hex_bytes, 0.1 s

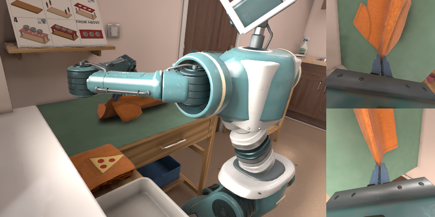R 113 366 1246, -32 88 34, -60 -47 65, 3. L -206 368 949, -33 88 34, 59 47 -65, 5. Base. Camera 516, 3 39 92, 100 -7 0

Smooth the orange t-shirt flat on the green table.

7FC78D81C7E67F780CFFF7FF86982081F80A80DF1A800800800
